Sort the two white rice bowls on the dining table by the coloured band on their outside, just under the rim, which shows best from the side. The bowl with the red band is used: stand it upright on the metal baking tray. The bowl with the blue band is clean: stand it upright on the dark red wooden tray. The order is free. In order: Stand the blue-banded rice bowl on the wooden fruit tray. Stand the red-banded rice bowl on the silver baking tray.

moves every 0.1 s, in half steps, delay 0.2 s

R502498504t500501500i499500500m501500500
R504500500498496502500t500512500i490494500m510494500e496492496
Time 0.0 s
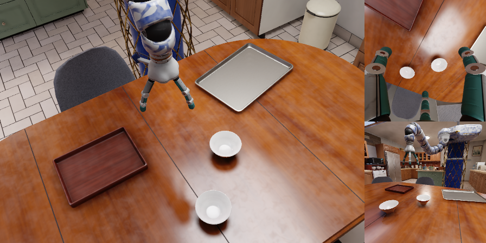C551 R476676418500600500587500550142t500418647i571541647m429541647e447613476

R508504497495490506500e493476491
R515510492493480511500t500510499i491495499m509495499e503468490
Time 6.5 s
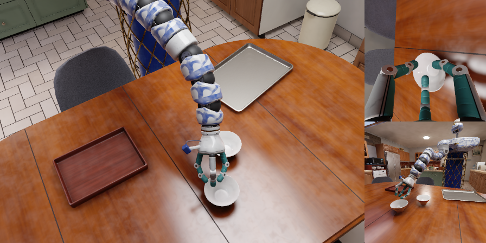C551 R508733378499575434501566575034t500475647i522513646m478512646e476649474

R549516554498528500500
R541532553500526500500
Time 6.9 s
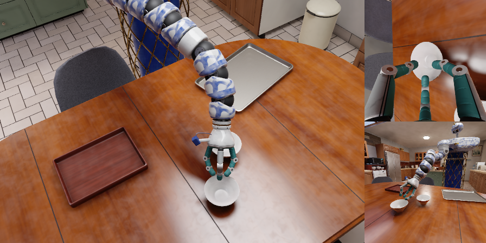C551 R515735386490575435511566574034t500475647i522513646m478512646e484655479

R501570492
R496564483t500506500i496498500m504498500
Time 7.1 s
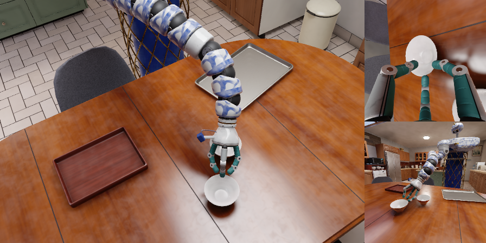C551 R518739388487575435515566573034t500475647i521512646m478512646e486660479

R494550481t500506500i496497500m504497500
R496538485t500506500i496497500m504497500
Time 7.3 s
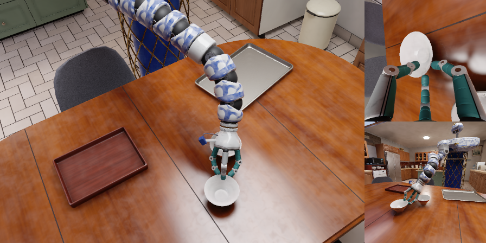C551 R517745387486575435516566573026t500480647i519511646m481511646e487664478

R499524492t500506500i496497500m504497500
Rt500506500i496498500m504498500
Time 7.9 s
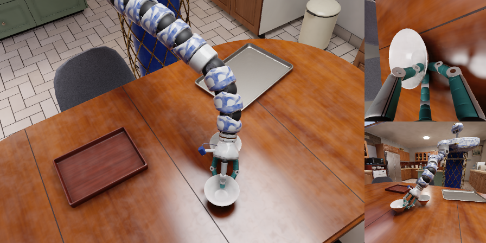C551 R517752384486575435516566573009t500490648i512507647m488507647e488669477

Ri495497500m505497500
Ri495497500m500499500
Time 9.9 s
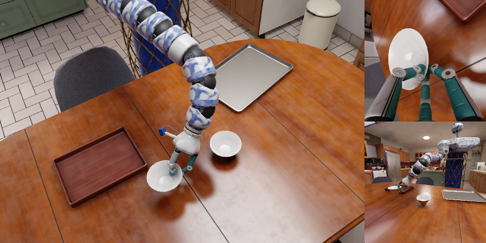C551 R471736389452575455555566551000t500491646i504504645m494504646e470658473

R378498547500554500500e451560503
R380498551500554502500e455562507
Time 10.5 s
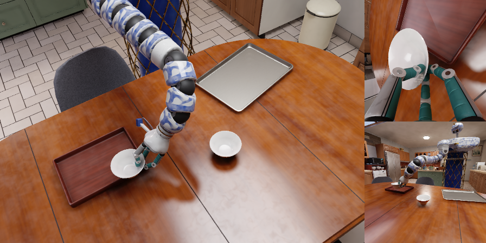C551 R442736400438575478571566524000t500491646i504504645m494504646e458667474

R399506561500550502500
R411518557500546502500
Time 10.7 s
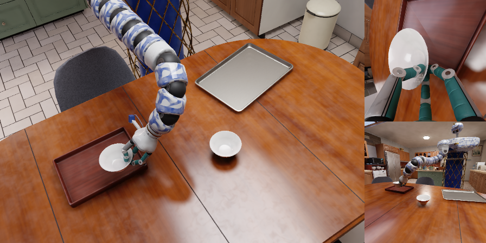C551 R433736405435575488574566513000t500491646i504504645m494504646e454669474

R433532545500534502500
R458546532502522502500
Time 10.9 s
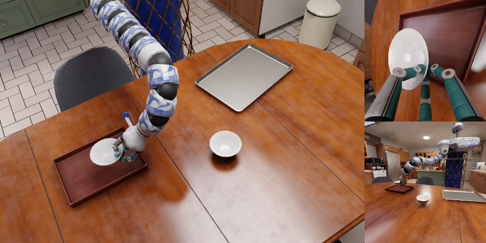C551 R424737410434575496575566503000t500491646i504504645m494504646e450671474

R480540518
R495526508
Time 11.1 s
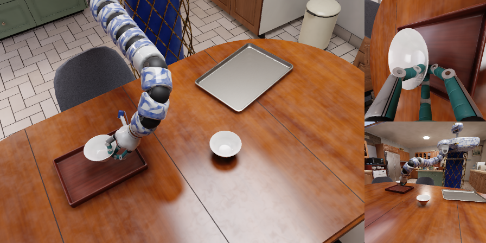C551 R419740413434575503575566496000t500491646i504504645m494504646e448674474

R500508504
hold
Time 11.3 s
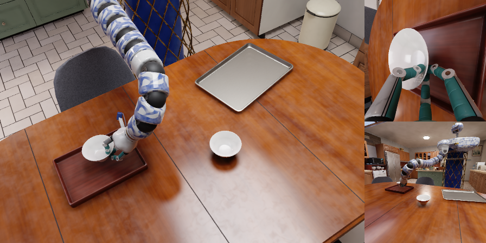C551 R417744415434575505575566494000t500491646i504504645m494504646e448676473

hold
hold
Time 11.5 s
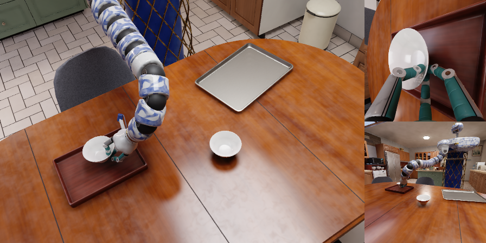C551 R417744415434575505574566494000t500491646i504504645m494504646e448676473

R500508502
R502518502
R502524502
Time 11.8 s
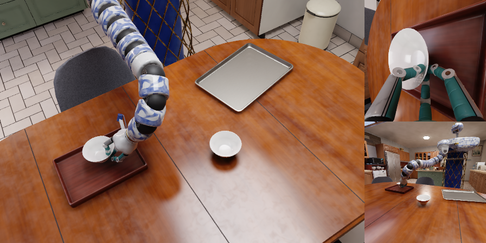C551 R417744415434575505574566494000t500491646i504504645m494504646e448676473

R502522502
R500516502
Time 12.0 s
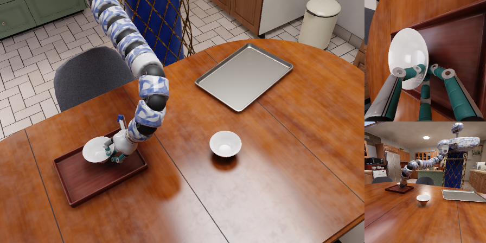C551 R417746415434575505574566494000t500491646i504504645m494504646e448678473

R502514502t500521486i475485478m526484478
Rt500508496i491494494m510494494
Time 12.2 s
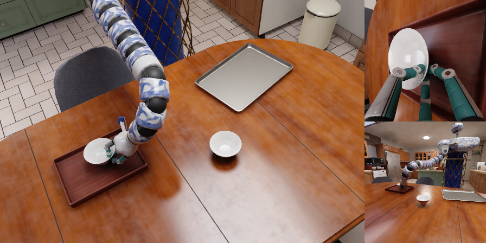C551 R417748415434575506574567494000t500491646i504504645m494504646e449679473

R502504502t500499500i501500500m499500500
Rt500497500i503501500m498501500
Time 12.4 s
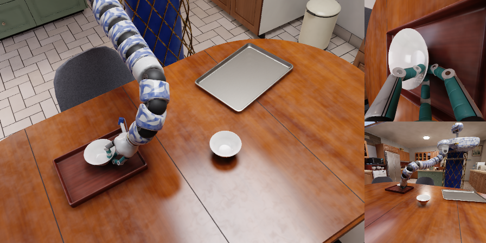C551 R417750415434575506574567494000t500491646i504504645m494504646e449679473

Rt500495500i504502500m496502500
Rt500484500i514508500m487507500
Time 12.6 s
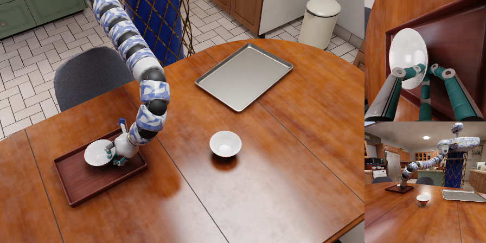C551 R417750415434575505574567494002t500489646i506504646m493505646e449680473

Rt500486500i515508500m487507500
Rt500492500i511506501
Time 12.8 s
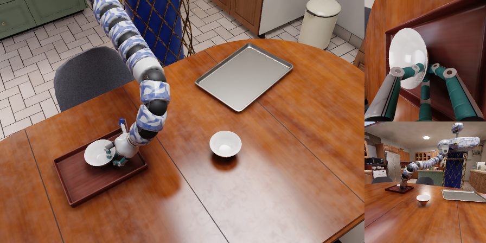C551 R417750415434575505574567494007t500486646i508506646m491506646e449680473

hold
R506488503
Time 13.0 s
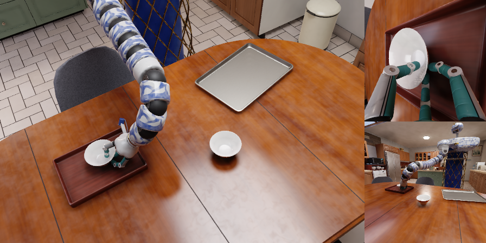C551 R417750415434575505574567494029t500475646i518511646m482511646e449680473

R516468502i501500500
R524440501e518474500
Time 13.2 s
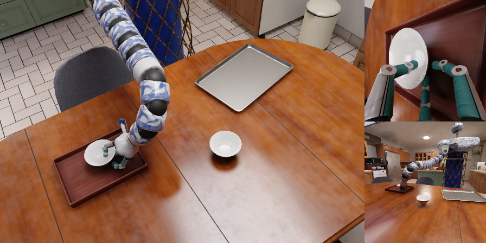C551 R417750415434575505574567494033t500475646i521513646m479513646e449679473

R530408499
R542392499500498500500
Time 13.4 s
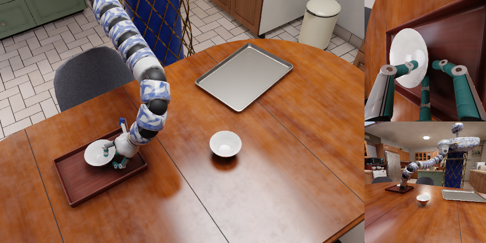C551 R419748415434575505574567494034t500475646i521513647m479513646e450677473

R557388496500492500500
R583412495500486500500
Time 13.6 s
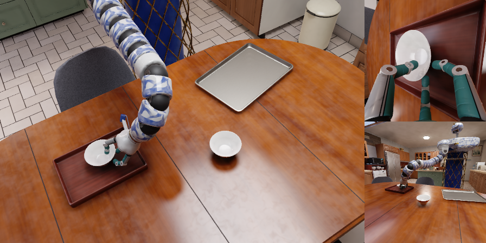C551 R421741414434575505574567494034t500475646i521513646m479513646e452673473

R611446496500478500500
R629474496500474500500
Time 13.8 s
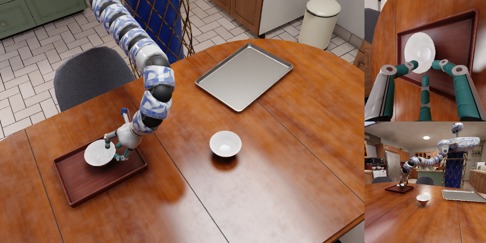C551 R426732414434575503575566496034t500475646i521512646m479513646e455667474

R639494497500470500500
R645502502500470500500
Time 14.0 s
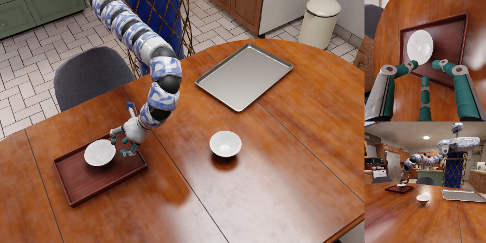C551 R435728413434575499575566500034t500475646i521513646m479513646e461665475

R648506506500468500500
R648508512500468500500
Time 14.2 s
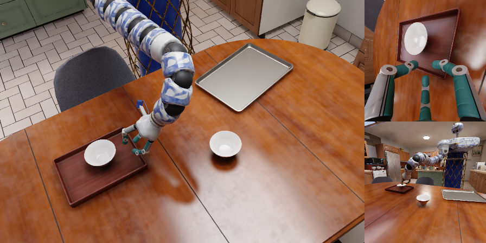C551 R446727412434575494575566507034t500475646i521513646m479513646e468664476

R647508516500468500500e589502530
R647508520500470500500
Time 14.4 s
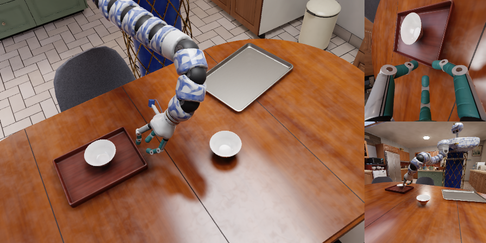C551 R458728412435575488574566513034t500475646i521513646m479513646e475663478

R646506524500470500500
R644506528500470498500
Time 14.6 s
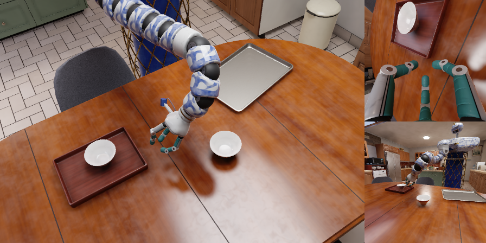C551 R470729413436575483572567520034t500475646i521513646m479513646e482663481

R643506534498470498500e582502539
R643506538498470498500e582504543
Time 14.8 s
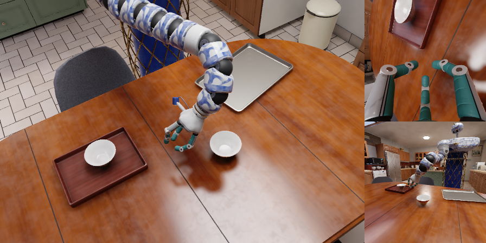C551 R481730415437575478570567526034t500475646i521513646m479513646e489663484

R642506544498468500500e581506547
R642506546500468500500
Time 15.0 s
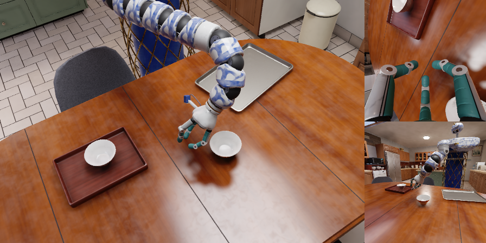C551 R493731417440575473568566531034t500475646i521513646m479513646e496663487

R639506549500468500500
R631506552500472500500
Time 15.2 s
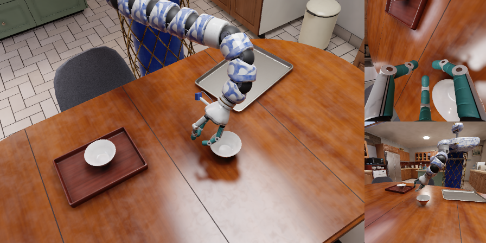C551 R504731420442575467565566537034t500475646i521513646m479513646e502663491

R617508553500474500500
R597506549500478500500
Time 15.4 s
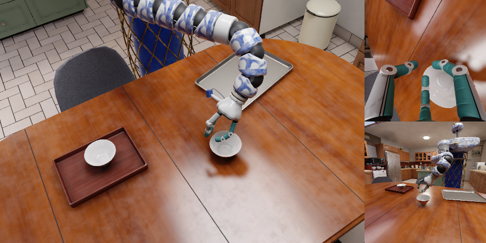C551 R516732424445575462562566542034t500475646i521513646m479513646e509663495

R578506541500482498500e541508533
R555502528500488498500
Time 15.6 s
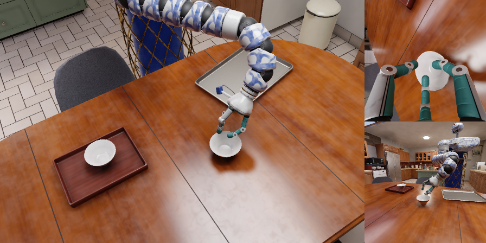C551 R525732428448575459558567547034t500475646i521513646m479513646e514662499

R532502518
hold
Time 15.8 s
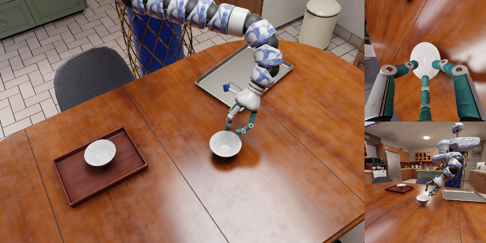C551 R531733431450575456556566550034t500475646i521513646m479513646e516663501

hold
hold
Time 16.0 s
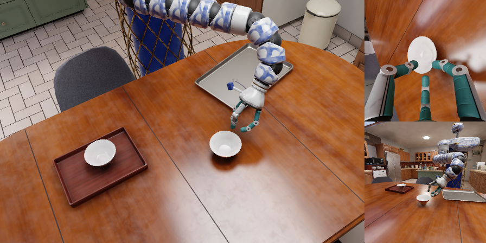C551 R534733432451575456556566551034t500475646i521513646m479513646e517663502

hold
R502516500
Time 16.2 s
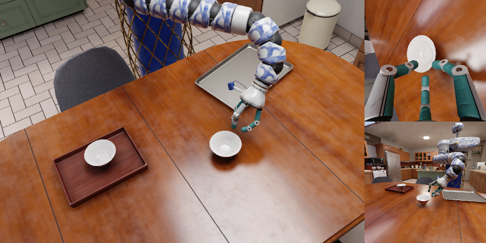C551 R534733432451575455555566551034t500475646i521513646m479513646e517663502

R502538498500498500500
R499558494
R491568487t500505500i496498500m503497500
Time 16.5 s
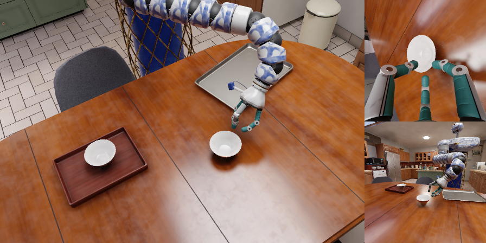C551 R534735432451575455555566551034t500475646i521513646m479513646e518665502

R485566486
R482560484498500500500t500505500i496498500m504498500
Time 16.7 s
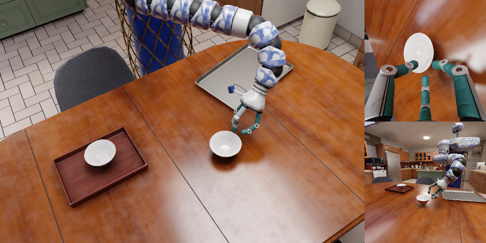C551 R534740431452575455555566551034t500475646i521512646m479513646e518667501

R485548486t500505500i496497500m504498500e497538492
R487536491t500504500i496497500m504498500
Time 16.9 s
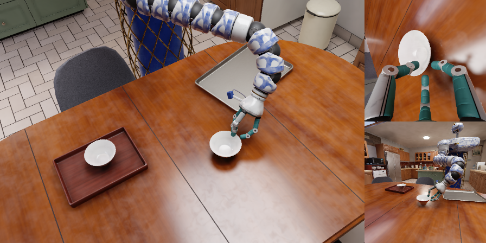C551 R533746430451575455555566551027t500479646i518511646m481511646e518670500

Rt500505500i496497500m504498500
R494510499t500505500i496498500m504498500
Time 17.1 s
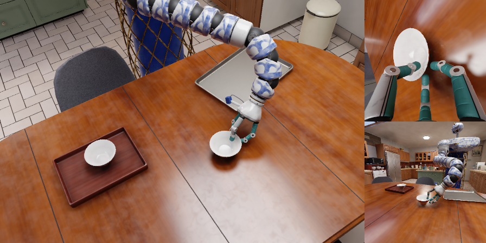C551 R532750429451575455555566551022t500482646i516510647m483510646e518673499

Rt500505500i496498500m504498500
R500500502t500505500i496498500m504498500
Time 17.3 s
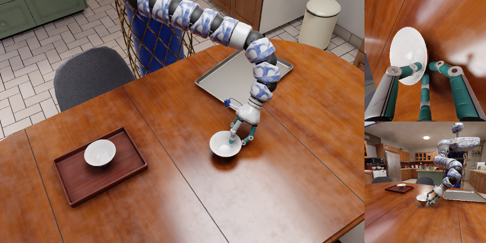C551 R531751428451575455555566551016t500485646i514508647m485509646e517674499

Rt500499500i496497500m504497500
Rt500499500i495497500m504497500
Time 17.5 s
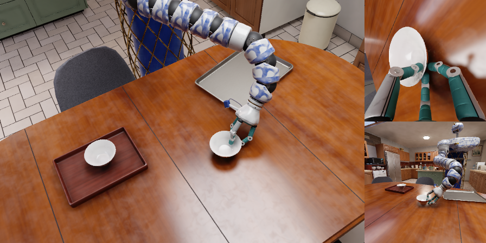C551 R531752428452575455555566551011t500487647i512507647m488507647e517674499

Ri495497500m504497500
Ri495497500m505498500
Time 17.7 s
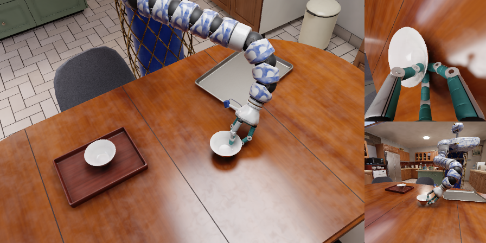C551 R531752428452575455555566551008t500487647i510505647m490506647e517674499

Ri496498500m505498500
Rt500504498i495498497m504498497
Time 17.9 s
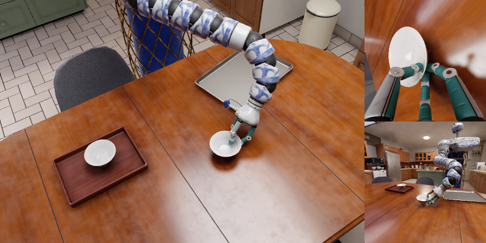C551 R531752428452575455555566551004t500486647i507504647m492504647e517674499

Rt500516492i481490486m518490487
Rt500526484i470483472m529484473
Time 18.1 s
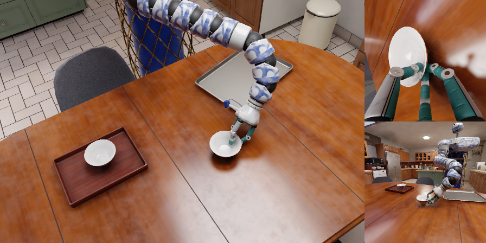C551 R531752428452575455555566551003t500486647i506503648m493504648e517674499

Rt500528480i468481466m532482468
Rt500527481i469481468m530482470
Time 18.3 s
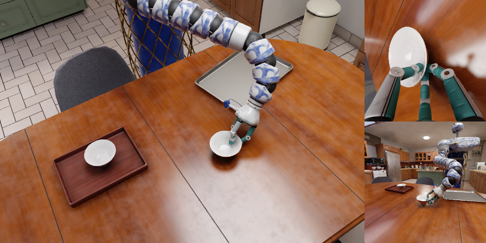C551 R531752428452575455555566551000t500489646i503503646m496503645e517674499

hold
hold
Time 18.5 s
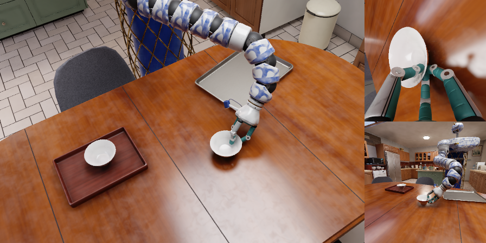C551 R531752428452575455555566551000t500490645i503503645m497503644e517674499

R500478502
R502458504
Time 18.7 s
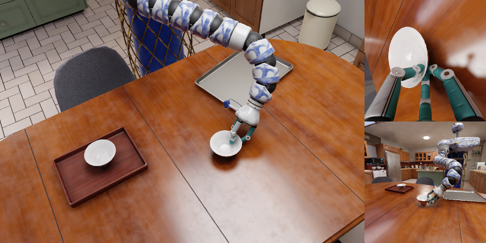C551 R531752428452575455555566551000t500490645i503503645m497503644e517674499

R510430515
R521412532500504500500
